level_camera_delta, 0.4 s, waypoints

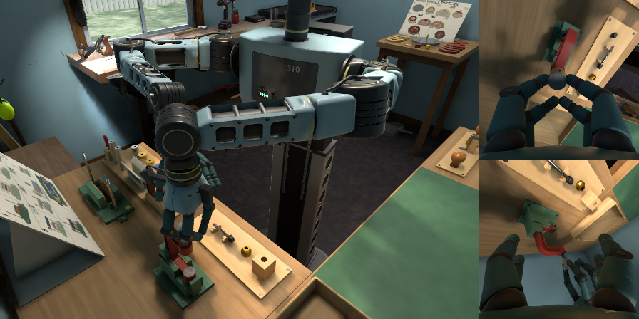R -120 464 545, 22 77 -60, 93 -35 -11, 112, tips 19 -66 131, 19 66 131, -19 66 131, -19 -66 131. L -94 456 413, 0 100 1, 41 -1 91, 21, tips 19 16 131, 19 -21 131, -19 -7 127, -19 7 127. Base. Camera 657, 0 57 82, 100 0 0

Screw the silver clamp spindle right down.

R500499499500500500500t500500500i500500500m500500500r500500500 L493500490500576500484t500492497i501512496m500501499r500499500 B501500500
